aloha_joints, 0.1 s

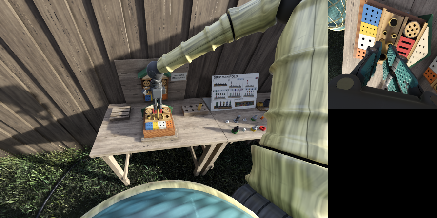R joints 139 29 38 116 -56 -56 -25, 653 -126 216, 1 -1 -100, 99 -15 1, 14. Torso joints 663. Base. Camera 131 -23 668, 72 -20 -67, -27 -96 0
[2.429, 0.497, 0.663, 2.020, -0.984, -0.984, -0.432, 0.13, 0.663, 0.000, 0.000, 0.000]

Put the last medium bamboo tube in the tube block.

[2.424, 0.495, 0.657, 2.024, -0.991, -0.972, -0.427, 0.00, 0.663, 0.000, 0.000, 0.000]
